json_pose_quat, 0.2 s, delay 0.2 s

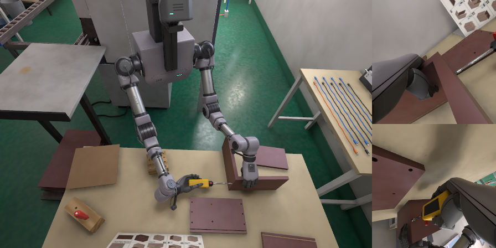R 610 -31 843, 34 94 3, -59 23 -78, 33, tips -2 24 121, 22 67 124, 5 75 125, -13 72 122, -32 66 109. L 687 184 868, 14 -5 -99, -91 39 -15, 11, tips 11 -35 123, 22 -61 125, 5 -61 125, -12 -62 122, -32 -64 109. Base. Camera 891 -276 1855, -55 27 -79, 40 92 3
{"right": {"position": [0.610, -0.031, 0.843], "rotation": [0.706, -0.608, 0.342, 0.120], "gripper": 0.033, "thumb": [-0.002, 0.024, 0.121], "index": [0.022, 0.067, 0.124], "middle": [0.005, 0.075, 0.125], "ring": [-0.013, 0.072, 0.122], "little": [-0.032, 0.066, 0.109]}, "left": {"position": [0.687, 0.184, 0.868], "rotation": [0.046, -0.549, 0.832, -0.059], "gripper": 0.011, "thumb": [0.011, -0.035, 0.123], "index": [0.022, -0.061, 0.125], "middle": [0.005, -0.061, 0.125], "ring": [-0.012, -0.062, 0.122], "little": [-0.032, -0.064, 0.109]}, "base": [0.000, 0.000, 0.000]}

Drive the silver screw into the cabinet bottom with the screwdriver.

{"right": {"position": [0.616, -0.022, 0.847], "rotation": [0.713, -0.601, 0.338, 0.131], "gripper": 0.018, "thumb": [0.023, 0.078, 0.090], "index": [0.020, 0.037, 0.111], "middle": [0.005, 0.053, 0.118], "ring": [-0.012, 0.063, 0.120]}, "left": {"position": [0.683, 0.176, 0.857], "rotation": [0.042, -0.549, 0.832, -0.067], "gripper": 0.000, "thumb": [0.025, -0.087, 0.084], "index": [0.019, -0.030, 0.109], "middle": [0.005, -0.044, 0.117], "ring": [-0.011, -0.054, 0.119], "little": [-0.032, -0.060, 0.109]}}
